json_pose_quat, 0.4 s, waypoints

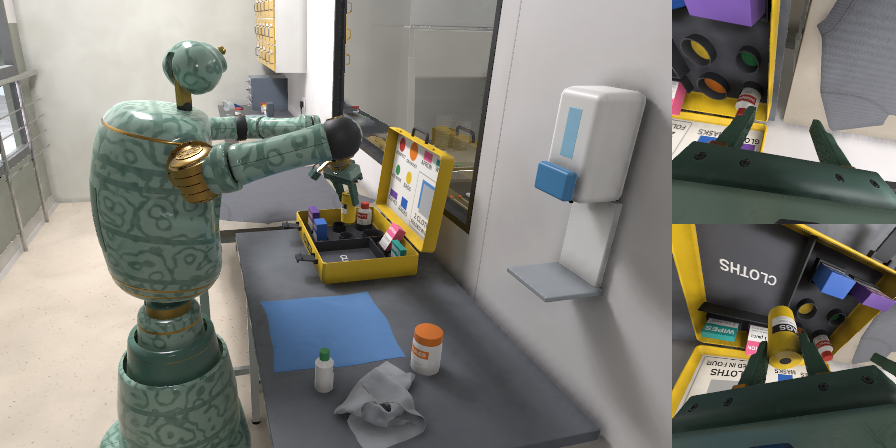R 528 -60 186, 32 13 -94, -39 92 -1, 41. L 591 197 160, 42 -8 -90, 21 98 1, 76. Base. Camera -50 -1287 663, 37 85 -38, 92 -39 3
{"right": {"position": [0.528, -0.060, 0.186], "rotation": [0.174, -0.195, 0.965, 0.032], "gripper": 0.041}, "left": {"position": [0.591, 0.197, 0.160], "rotation": [0.219, 0.104, 0.970, -0.020], "gripper": 0.076}, "base": [0.000, 0.000, 0.000]}

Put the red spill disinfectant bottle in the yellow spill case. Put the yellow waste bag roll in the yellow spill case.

{"right": {"position": [0.563, 0.016, 0.176], "rotation": [0.178, -0.228, 0.957, 0.036], "gripper": 0.035}, "left": {"position": [0.557, 0.259, 0.178], "rotation": [0.213, 0.133, 0.968, -0.026], "gripper": 0.083}}
